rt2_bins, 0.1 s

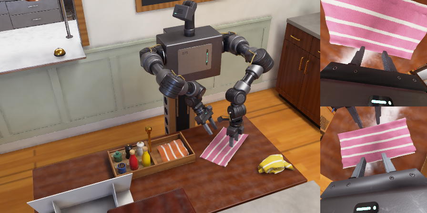R 435 -21 80, 51 35 -78, 57 -82 1, 46. L 548 51 61, 1 1 -100, -56 83 0, 50. Base. Camera 1726 -731 1272, -78 25 -57, 33 94 -4

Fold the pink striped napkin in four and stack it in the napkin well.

0 130 128 123 130 127 130 148 128 128 122 128 128 128 139 128 128 128
